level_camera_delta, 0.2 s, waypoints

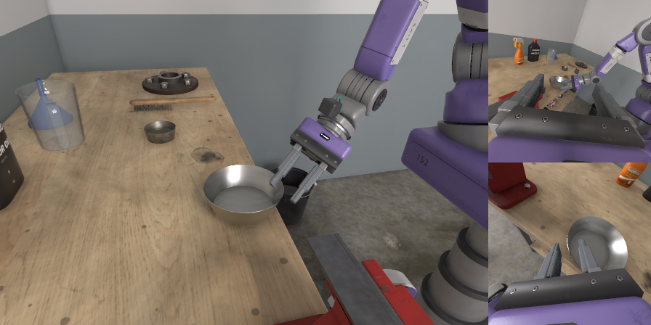R 82 322 431, -61 62 -49, -78 -36 52, 35. L 312 76 158, -69 7 72, 71 -13 69, 94. Camera 389, 1 53 85, 100 -3 0

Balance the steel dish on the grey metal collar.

R522467516 L500500500
